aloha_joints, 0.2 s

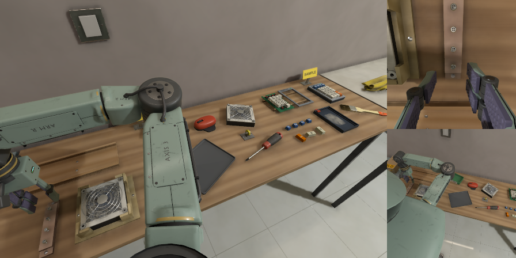R joints 18 101 -85 111 -78 91 -89, 581 288 63, 0 0 -100, -5 100 0, 44. Torso joints 610. Base. Head -20 44. Camera 233 -28 544, 68 -25 -69, -34 -94 0
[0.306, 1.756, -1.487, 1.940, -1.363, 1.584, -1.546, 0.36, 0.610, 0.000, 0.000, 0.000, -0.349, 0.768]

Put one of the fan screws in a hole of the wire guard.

[0.308, 1.745, -1.502, 1.947, -1.385, 1.567, -1.542, 0.14, 0.611, 0.000, 0.000, 0.000, -0.348, 0.768]
